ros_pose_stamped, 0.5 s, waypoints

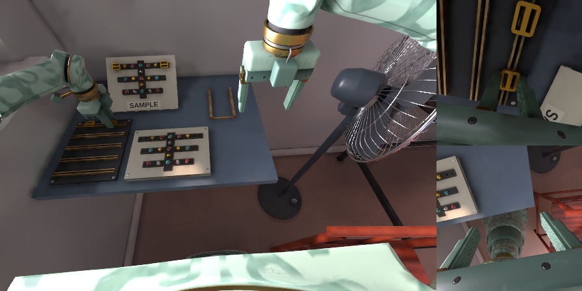R 421 -127 242, 0 0 -100, 0 -100 0, 90. L 603 351 24, 1 -1 -100, 100 0 1, 24. Base. Camera 148 -5 506, 55 -4 -83, -8 -100 0
right_pose: {position: {x: 0.4213, y: -0.1274, z: 0.2422}, orientation: {x: 1.000, y: 0.000, z: -0.001, w: 0.001}}
right_gripper: {position: 0.0898}
left_pose: {position: {x: 0.6033, y: 0.3508, z: 0.0235}, orientation: {x: 0.707, y: 0.707, z: -0.002, w: 0.008}}
left_gripper: {position: 0.0243}
base: {forward: 0.0000, left: 0.0000, turn_left: 0.000}

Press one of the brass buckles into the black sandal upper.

right_pose: {position: {x: 0.4211, y: -0.1275, z: 0.2423}, orientation: {x: 1.000, y: 0.000, z: -0.001, w: 0.001}}
left_pose: {position: {x: 0.5948, y: 0.3185, z: 0.0538}, orientation: {x: 0.707, y: 0.707, z: -0.002, w: 0.008}}
left_gripper: {position: 0.0122}
base: {forward: 0.0000, left: 0.0001, turn_left: 0.000}
